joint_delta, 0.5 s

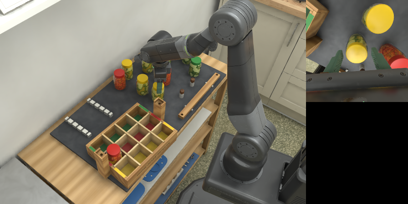R joints 12 31 94 0 55 -41, 487 -154 108, 0 0 -100, 48 -87 0, 64. Torso joints 426. Base. Camera 158 679 1056, 25 -59 -77, -91 -42 3

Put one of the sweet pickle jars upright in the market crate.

R500504502500494500460 B500500500
